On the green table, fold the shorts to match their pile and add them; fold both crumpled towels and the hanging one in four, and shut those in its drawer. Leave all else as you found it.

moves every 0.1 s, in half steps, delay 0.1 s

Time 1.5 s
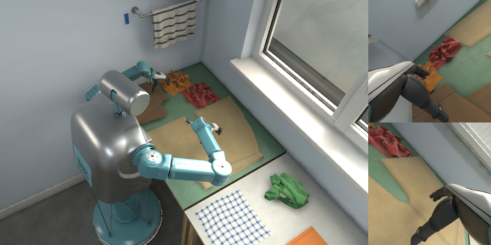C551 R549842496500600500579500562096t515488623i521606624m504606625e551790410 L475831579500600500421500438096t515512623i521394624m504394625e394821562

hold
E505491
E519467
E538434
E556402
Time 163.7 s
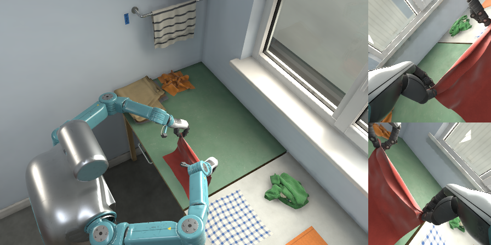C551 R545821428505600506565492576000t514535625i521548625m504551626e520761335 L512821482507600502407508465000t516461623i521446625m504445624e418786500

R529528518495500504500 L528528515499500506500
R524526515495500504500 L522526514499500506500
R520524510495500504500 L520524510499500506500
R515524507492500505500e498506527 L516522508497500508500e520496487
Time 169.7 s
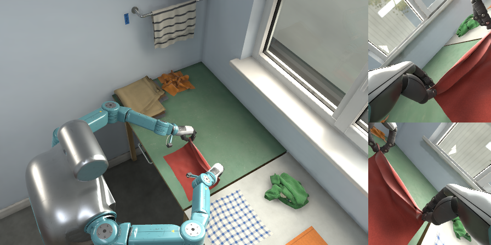C551 R555840433523594526561465571000t514535625i521548625m504551626e520781334 L521839487533594513413535467000t516461623i521446625m504445624e414800497

R464520478515500488500e493538458 L463520480505500484500m500501500
R464514478e494528468 L464516478504500490500
R466512479500500500500e496514476 L464514478500500500500
R466512479495500504500 L466512479499500506500i500505498
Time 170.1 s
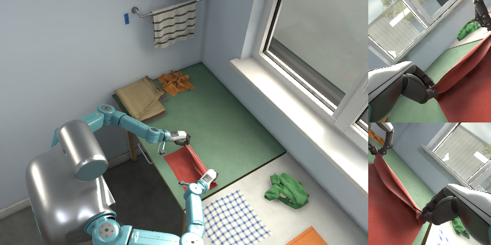C551 R547843429527591532559458569000t514535625i521548625m504551626e519787326 L514843482540591515415543468000t516461623i521446625m504446624e407805498

R466508479491500506500 L466510479495500511500
R468508480489498510500 L468508480494500513500
R471508482486498510500 L473508483495500516500
R476508485486500510500 L476508485494500517500
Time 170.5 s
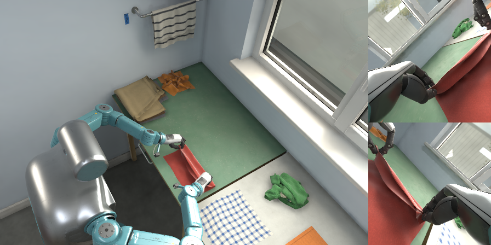C551 R540845424522594526561466572000t514535625i521548625m504551626e519785324 L507845478532594512412534466000t516461623i521446625m504446624e405805499

R477508488484500514500 L478508486493500519500
R479508489482500517500 L480508487491500523500
R482506491481500516500 L484506488491500525500e518478502
R488508493481500516500 L489506491491500525500e521476501
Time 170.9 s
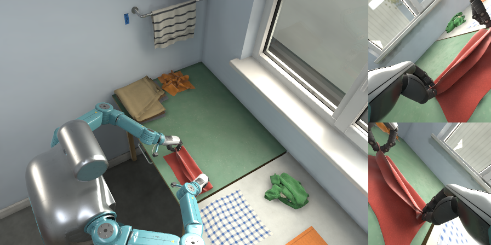C551 R536847421512598514564482575000t514535625i521548625m504551626e520781326 L502847475517598506408518465000t516461623i521446625m504446624e407802500

R492506495482500514500 L492506495492500521500
R495504497485500512500e503476518 L493504496495500516500
R496502500 L497500498496500510500
hold
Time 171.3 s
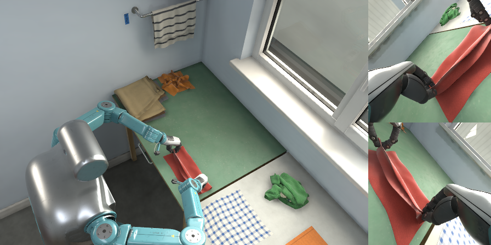C551 R534848420504600504565495576000t514535625i521548625m504551626e520777330 L500848473505600502407505464000t516461623i521446625m504446624e410800499

hold
hold
hold
R497500498498500503500 L498502499501500503500
R493502496495500504500 L497504498499500506500
